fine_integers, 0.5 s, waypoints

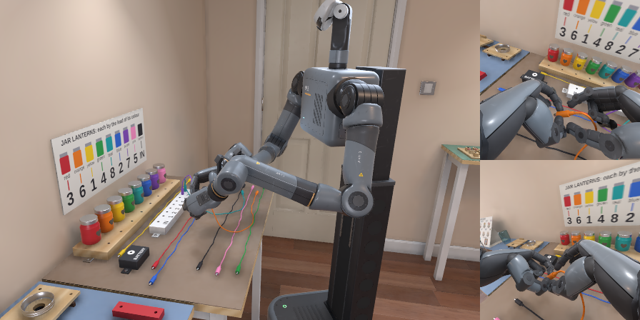R 541 114 147, 23 70 -67, 97 -22 10, 13, tips 24 26 124, 25 66 125, 6 44 75, -13 40 66. L 550 140 123, -9 -70 -71, -95 -15 26, 0, tips 16 -34 107, 25 -56 109, 6 -45 63, -14 -43 56. Base. Camera 597 1139 617, -17 -93 -31, -98 17 1
54081,11432,14674,-19497,-16235,-9459,1273,2385,2589,12393,2526,6628,12494,560,4398,7458,-1311,4029,6645,54968,13956,12303,19185,-14786,5079,0,1619,-3450,10700,2472,-5562,10881,560,-4492,6335,-1358,-4302,5626,0,0,0

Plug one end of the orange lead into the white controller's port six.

54063,11475,14684,-19498,-16239,-9459,0,2446,4309,12105,2381,5523,12210,560,4395,7465,-1305,4028,6642,54951,13954,12312,19188,-14781,5079,0,1921,-4150,10400,2372,-4763,10481,560,-4504,6354,-1337,-4253,5645,13,0,-2
